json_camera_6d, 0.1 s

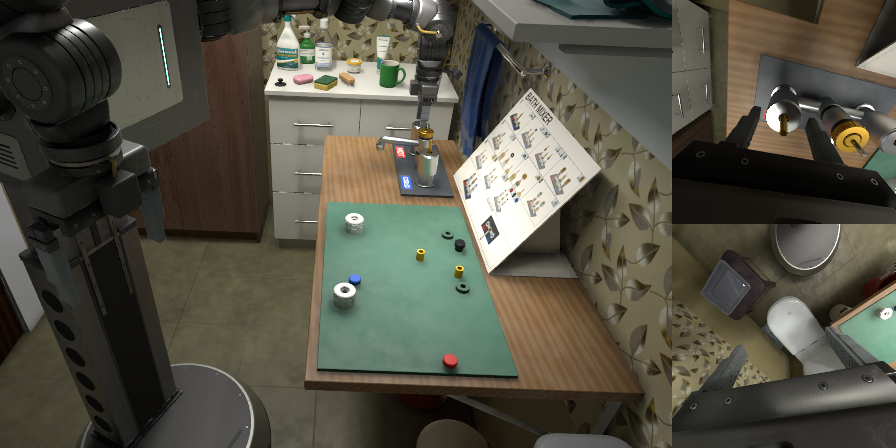R -241 39 538, -4 82 58, 44 -50 74, 110. L 248 -301 1419, -3 81 58, -2 58 -81, 63. Base. Camera 1561, 4 -82 -58
{"right": {"position": [-0.241, 0.039, 0.538], "rotation": [-0.895, -0.284, 0.344, 0.444, -0.504, 0.741], "gripper": 0.110}, "left": {"position": [0.248, -0.301, 1.419], "rotation": [0.999, 0.034, 0.006, -0.015, 0.579, -0.815], "gripper": 0.063}, "base": [0.000, 0.000, 0.000]}

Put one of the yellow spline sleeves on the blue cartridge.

{"right": {"position": [-0.241, 0.039, 0.537], "rotation": [-0.895, -0.284, 0.344, 0.444, -0.504, 0.740], "gripper": 0.110}, "left": {"position": [0.250, -0.323, 1.388], "rotation": [0.999, 0.036, 0.007, -0.015, 0.579, -0.815], "gripper": 0.063}, "base": [0.000, 0.000, 0.000]}
